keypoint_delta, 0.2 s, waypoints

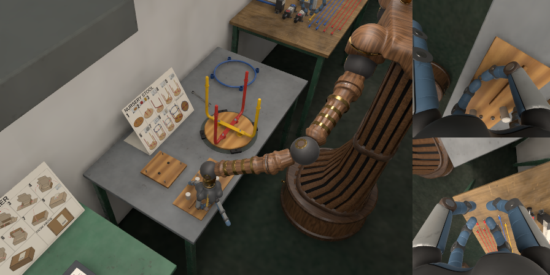R 654 1190 2081, 0 100 0, 13 0 99, 40, tips 0 -30 179, 30 0 179, 0 30 179, -29 0 178. L 23 1570 936, 0 100 0, -77 0 -63, 8, tips 0 14 163, 143 0 160, 0 -14 164, -146 0 157. Base. Camera 1579, 1 75 66, 100 -1 0

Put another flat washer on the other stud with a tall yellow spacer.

R499500500502500504501500495i500500500m500499500r500500500 L500502499506500507494500497t500497497i496500503m500506495r508500506 B500500500
